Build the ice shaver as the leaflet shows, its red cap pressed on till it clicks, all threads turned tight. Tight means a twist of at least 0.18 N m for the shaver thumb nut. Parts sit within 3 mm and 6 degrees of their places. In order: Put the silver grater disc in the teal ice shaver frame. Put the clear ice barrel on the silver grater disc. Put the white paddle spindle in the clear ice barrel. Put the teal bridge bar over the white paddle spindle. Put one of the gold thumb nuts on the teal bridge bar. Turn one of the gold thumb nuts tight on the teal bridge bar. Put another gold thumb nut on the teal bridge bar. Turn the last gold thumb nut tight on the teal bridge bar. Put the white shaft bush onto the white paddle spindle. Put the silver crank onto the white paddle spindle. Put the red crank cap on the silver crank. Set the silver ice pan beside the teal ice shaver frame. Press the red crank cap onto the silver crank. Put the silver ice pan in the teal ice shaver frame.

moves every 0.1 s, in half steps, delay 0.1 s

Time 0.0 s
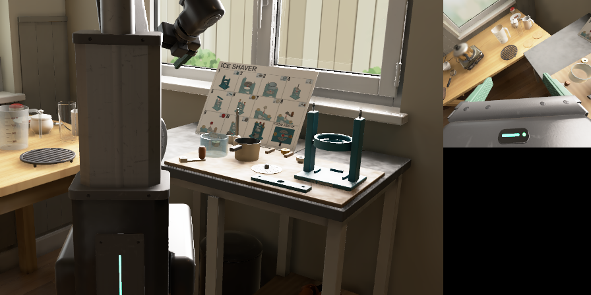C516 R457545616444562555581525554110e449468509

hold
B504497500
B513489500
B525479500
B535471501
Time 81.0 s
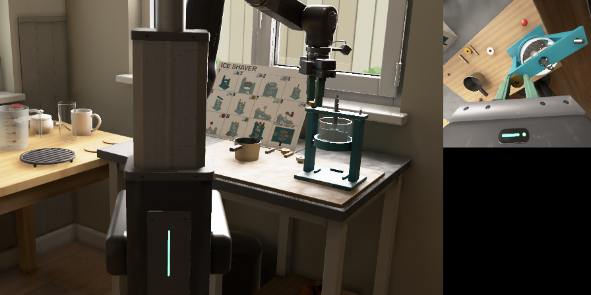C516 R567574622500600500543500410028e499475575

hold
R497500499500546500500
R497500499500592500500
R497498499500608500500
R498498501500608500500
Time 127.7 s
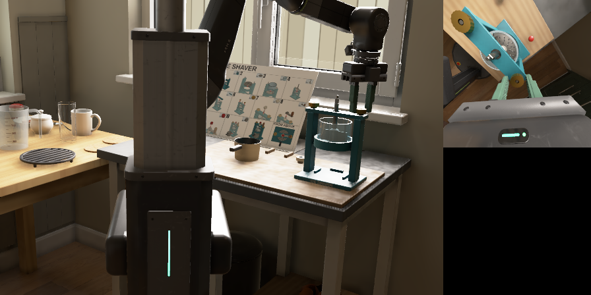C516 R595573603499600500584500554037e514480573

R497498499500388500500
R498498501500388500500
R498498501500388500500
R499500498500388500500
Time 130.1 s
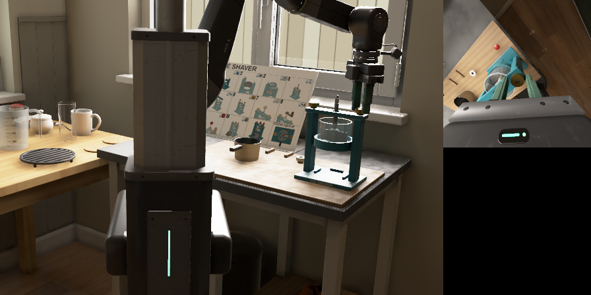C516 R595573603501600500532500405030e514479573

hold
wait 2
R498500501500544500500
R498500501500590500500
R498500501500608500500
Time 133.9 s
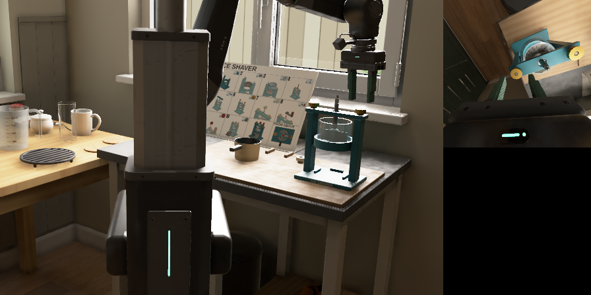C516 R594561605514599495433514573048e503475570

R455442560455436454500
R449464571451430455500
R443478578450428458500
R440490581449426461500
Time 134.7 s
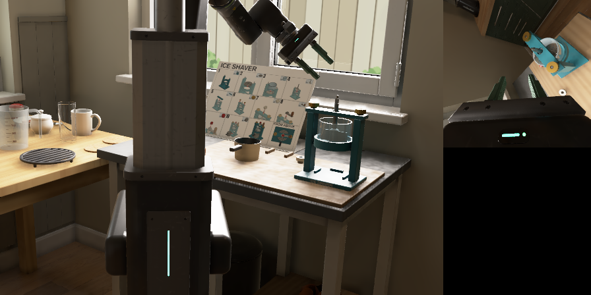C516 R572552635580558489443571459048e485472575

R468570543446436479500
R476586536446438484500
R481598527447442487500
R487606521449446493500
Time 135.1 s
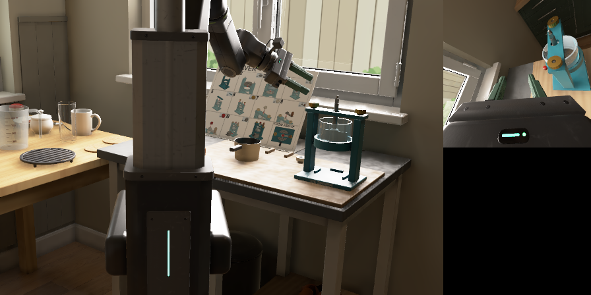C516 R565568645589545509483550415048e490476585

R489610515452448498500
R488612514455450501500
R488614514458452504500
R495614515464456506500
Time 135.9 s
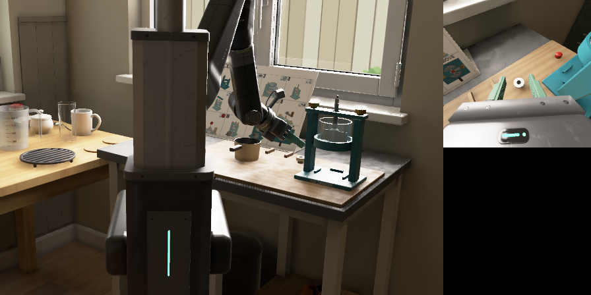C516 R563612652575558533540501408048e513493603

hold
hold
hold
hold
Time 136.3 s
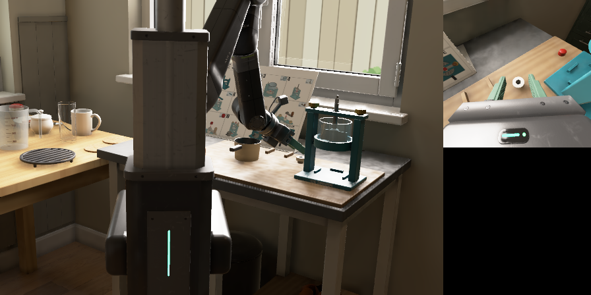C516 R564614652574558533539501408048e514494604

hold
R501498497
hold
hold
hold
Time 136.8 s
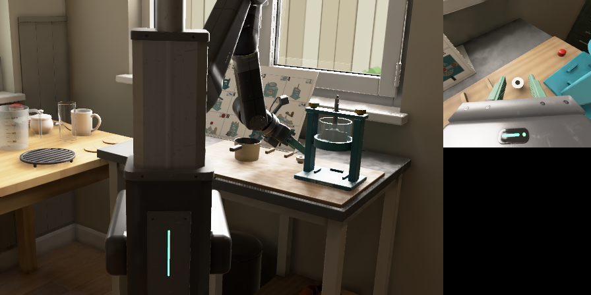C516 R565614652574558533539501408048e514494604

R505512502497498499500
R513524505
R510530504
R503524503
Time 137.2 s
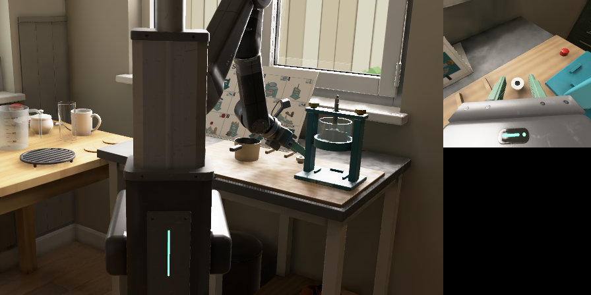C516 R567618653574559532540500408048e517496605

R499514498
hold
hold
R497498499500500500460
R497498499499500498460
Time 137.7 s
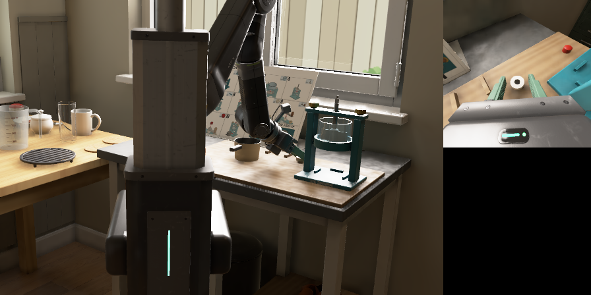C516 R567621653574558533540500408048e519499607

R499498498499500498460
hold
hold
R497498499500500500466
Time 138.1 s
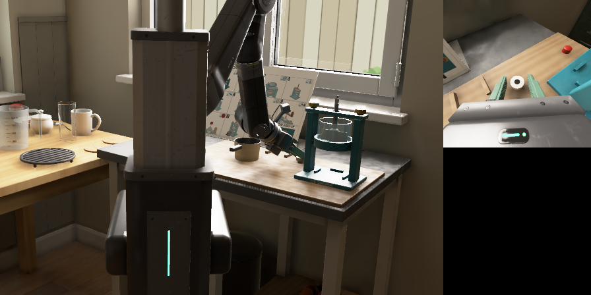C516 R567621653575558532540499408029e519499608

hold
hold
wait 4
R499474498503500501500
R499448498503502501500
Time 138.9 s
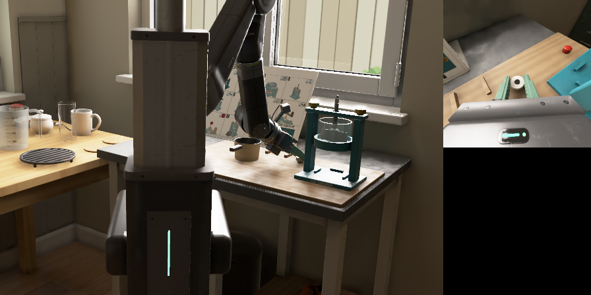C516 R567619653575558533540500408029e518498606

R502422488503506501500
R505406481500512500500
R507396475500516500500
R507396475500516500500
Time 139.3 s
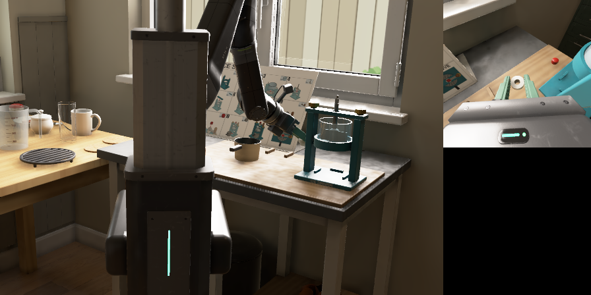C516 R568600650576559527533501406029e507485595

R510396472499518498500
R509396470499520498500
R510400466499520498500
R514402460499520498500
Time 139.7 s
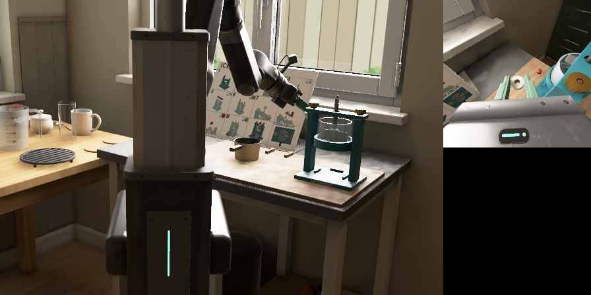C516 R570578644579558517521501402029e494476582

R518406449500520500500
R520414440500520500500
R526428427499520498500
R530442416499520498500
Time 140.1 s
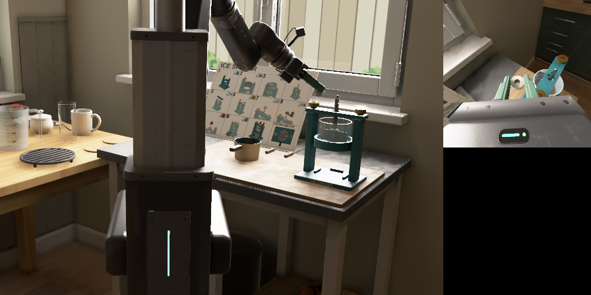C516 R575560631581558506507501400029e486471569

R533454408499520498500
R532468409500518500500
R521498437500514500500
R510522468
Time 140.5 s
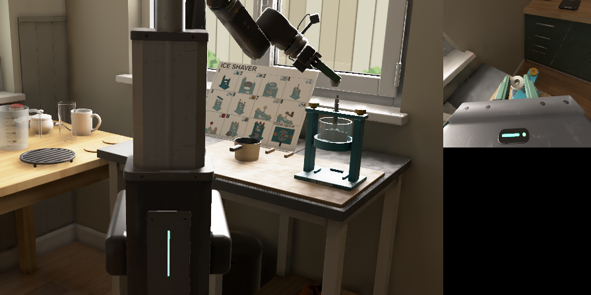C516 R582554614581559496494501400029e484469561

R502522490
hold
hold
hold
hold
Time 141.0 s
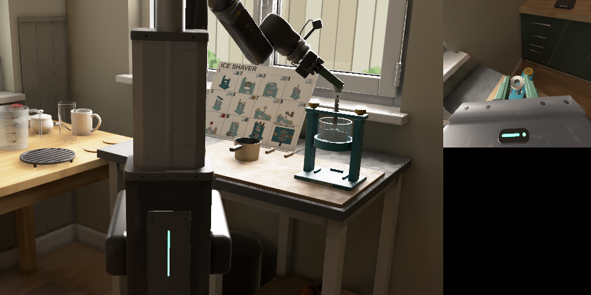C516 R582557613581558495494501400029e485469562

hold
R498500501
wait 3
R500500500
R500504500498500501500
R500506500
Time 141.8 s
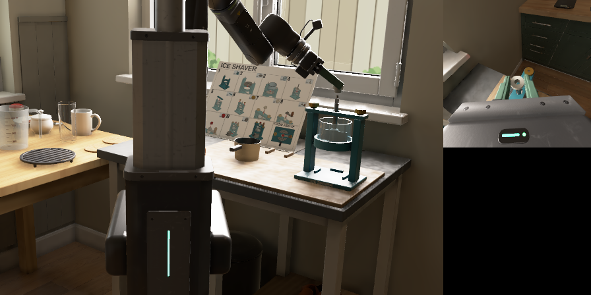C516 R582558613581559495494500400029e486469563

R498508501
R497510499
R497512499
R497512499
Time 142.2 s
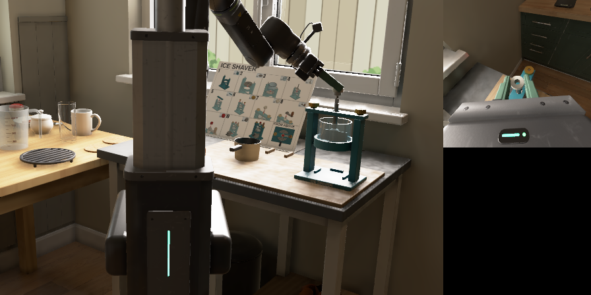C516 R582560613581559495493500400029e487470564

R497510499
R497510499
R500510500
R500510500
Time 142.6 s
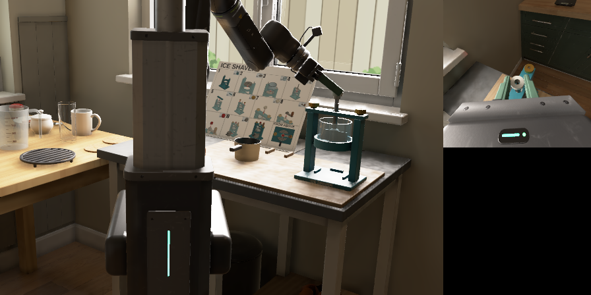C516 R582562613581559495493500400029e487470565

R497510499
R497510499
R497510499
R499510498
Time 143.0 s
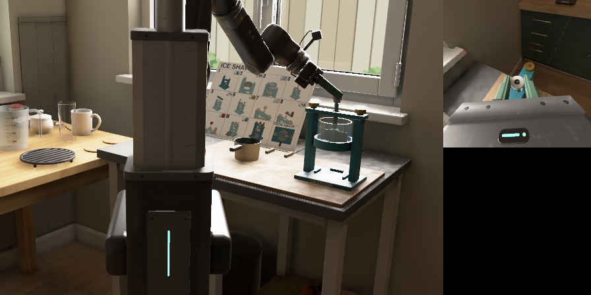C516 R582565613581559495494500400029e489471566

R499510498
R498512501
R498512501
R499510498
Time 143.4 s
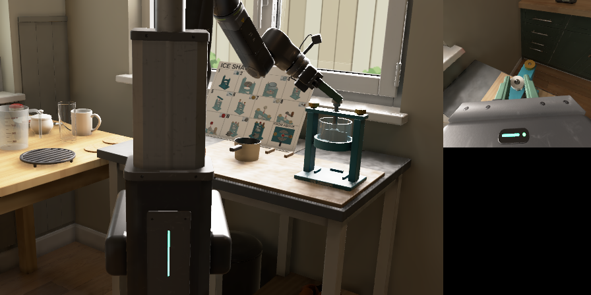C516 R582568613581559495493500400029e491471568

R499508498
R497510499
R497510499
R497510499
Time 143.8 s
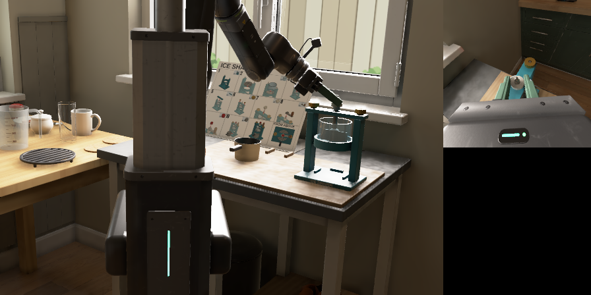C516 R582570613581559495494500400029e492472569

R498510501
R498512501
R497512499
R497510499
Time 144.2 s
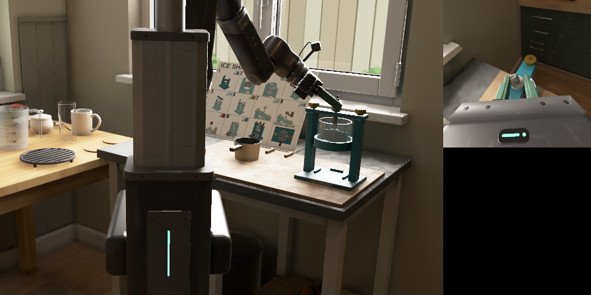C516 R582572613581559495493500400029e493472570

hold
hold
R498498501500500500500
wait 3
R497502499500500500515
hold
R499502498
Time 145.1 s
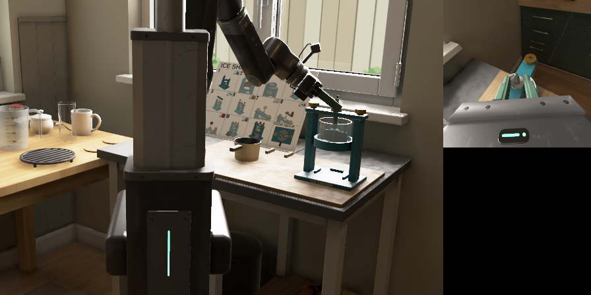C516 R582573613581558495493500400029e494472571

hold
hold
hold
R498500501
hold
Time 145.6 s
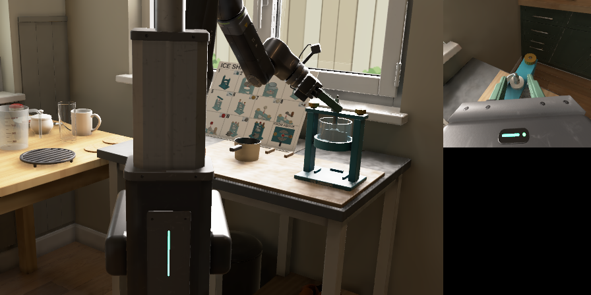C516 R582573613581558494493500400044e494472571

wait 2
R492476501500500500497
R477456503
R449454508500498500500
R423466517500494500500
